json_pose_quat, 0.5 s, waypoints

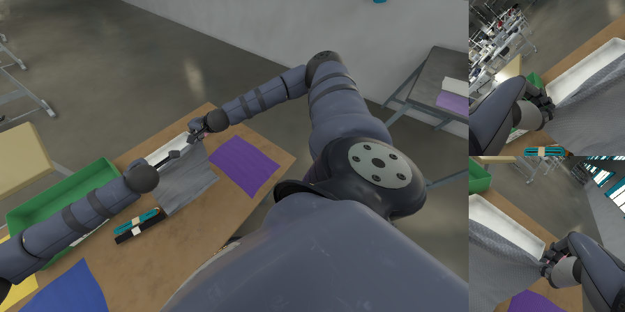R 547 -209 229, 14 2 -99, 98 14 14, 0, tips 17 44 122, 22 58 125, 4 55 124, -13 51 122, -27 53 110. L 511 23 220, 14 2 -99, -98 -14 -14, 0, tips 16 -43 123, 22 -55 126, 4 -52 124, -13 -48 121, -27 -50 110. Base. Head -40 56. Camera 106 -45 750, 43 -36 -83, -64 -77 0
{"right": {"position": [0.547, -0.209, 0.229], "rotation": [0.047, 0.653, 0.754, 0.056], "gripper": 0.000, "thumb": [0.017, 0.044, 0.122], "index": [0.022, 0.058, 0.125], "middle": [0.004, 0.055, 0.124], "ring": [-0.013, 0.051, 0.122], "little": [-0.027, 0.053, 0.110]}, "left": {"position": [0.511, 0.023, 0.220], "rotation": [0.053, -0.754, 0.653, -0.045], "gripper": 0.000, "thumb": [0.016, -0.043, 0.123], "index": [0.022, -0.055, 0.126], "middle": [0.004, -0.052, 0.124], "ring": [-0.013, -0.048, 0.121], "little": [-0.027, -0.050, 0.110]}, "base": [0.000, 0.000, 0.000], "head": [-0.695, 0.976]}

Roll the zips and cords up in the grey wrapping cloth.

{"right": {"position": [0.603, -0.204, 0.179], "rotation": [0.084, 0.648, 0.750, 0.099], "thumb": [0.018, 0.056, 0.117], "index": [0.021, 0.047, 0.121], "middle": [0.005, 0.052, 0.123], "ring": [-0.013, 0.052, 0.122]}, "left": {"position": [0.568, 0.028, 0.170], "rotation": [0.093, -0.751, 0.649, -0.082], "thumb": [0.017, -0.059, 0.117], "index": [0.020, -0.042, 0.121], "middle": [0.004, -0.048, 0.122]}}
